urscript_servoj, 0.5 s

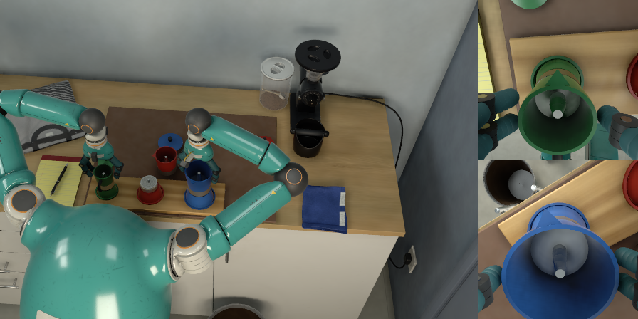R joints 115 72 -54 123 -67 104 -172, 391 -161 155, 1 0 -100, 26 96 0, 90, tips 0 -54 146, 12 54 146, -12 54 146. L joints 127 72 -71 135 -65 89 7, 333 132 120, -1 0 -100, 8 -100 0, 64, tips 0 41 146, 12 -40 147, -12 -40 147. Torso joints 383. Base. Camera -628 -481 1551, 61 12 -78, 24 -97 4
servoj([2.0013, 1.2526, -0.9465, 2.1536, -1.1752, 1.8080, -3.0076]) # right
rq_move(72) # right
set_thumb([0.000, -0.054, 0.146]) # right
set_index([0.012, 0.054, 0.146]) # right
set_middle([-0.012, 0.054, 0.146]) # right
servoj([2.2167, 1.2541, -1.2424, 2.3580, -1.1285, 1.5568, 0.1233]) # left
rq_move(126) # left
set_thumb([0.000, 0.041, 0.146]) # left
set_index([0.012, -0.040, 0.147]) # left
set_middle([-0.012, -0.040, 0.147]) # left
set_torso([0.383])
set_base([0.000, 0.000, 0.0000])

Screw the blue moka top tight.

servoj([2.0007, 1.2481, -0.9491, 2.1514, -1.1778, 1.8065, -2.9904]) # right
rq_move(120) # right
set_thumb([0.000, -0.043, 0.146]) # right
set_index([0.012, 0.040, 0.147]) # right
set_middle([-0.012, 0.040, 0.147]) # right
servoj([2.2124, 1.2542, -1.2413, 2.3621, -1.1299, 1.5556, 0.1123]) # left
rq_move(180) # left
set_thumb([0.000, 0.029, 0.146]) # left
set_index([0.012, -0.028, 0.147]) # left
set_middle([-0.012, -0.027, 0.147]) # left
set_base([0.000, 0.000, 0.0004])
